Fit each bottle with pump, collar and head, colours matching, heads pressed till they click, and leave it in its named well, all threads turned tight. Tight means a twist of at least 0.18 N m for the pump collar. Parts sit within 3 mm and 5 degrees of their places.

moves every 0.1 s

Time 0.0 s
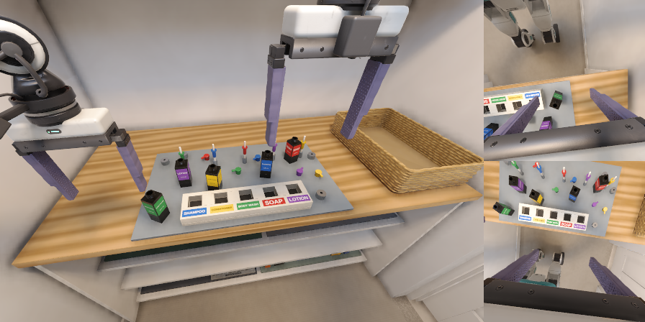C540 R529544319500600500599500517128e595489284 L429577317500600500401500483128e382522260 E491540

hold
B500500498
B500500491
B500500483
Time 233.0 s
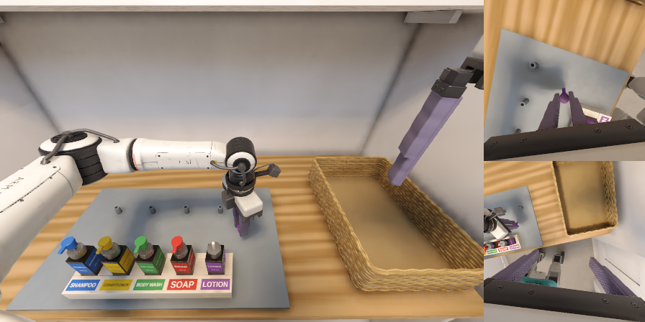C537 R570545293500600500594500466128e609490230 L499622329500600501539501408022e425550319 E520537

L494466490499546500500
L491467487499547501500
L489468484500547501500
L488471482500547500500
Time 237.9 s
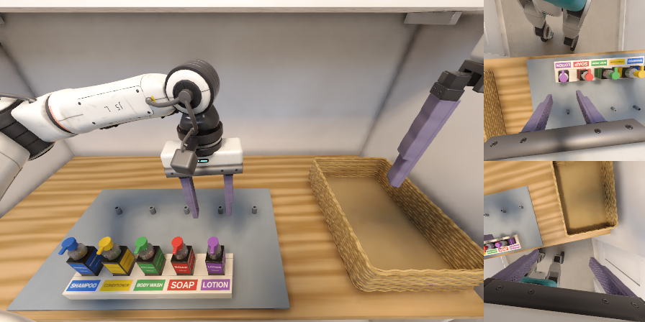C538 R570546293500600500594500466128e610490230 L484586316500600500400500490060e411535315 E520537

L500499507
hold
hold
hold
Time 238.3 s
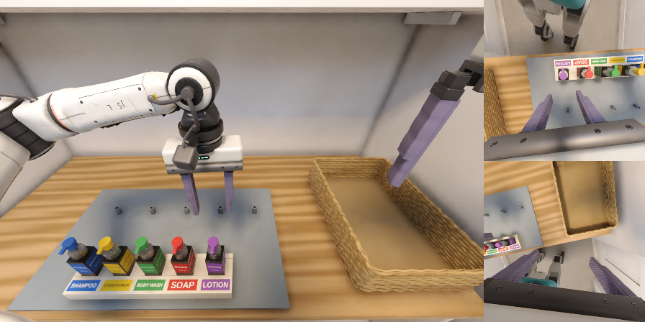C537 R570545293500600500594500466128e610490230 L484585317500600500401500490060e411534315 E520537

hold
hold
hold
hold
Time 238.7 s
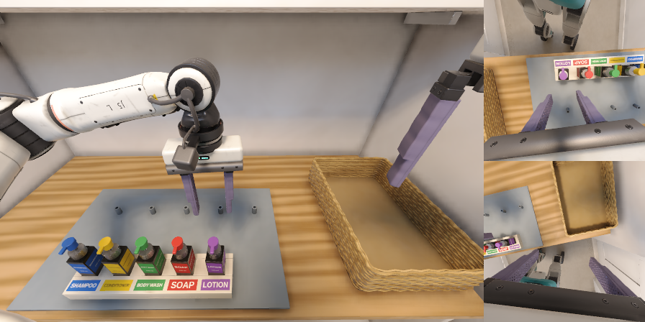C537 R570545293500600500594500466128e610490230 L484585317500600500400500490060e411534315 E520537

done
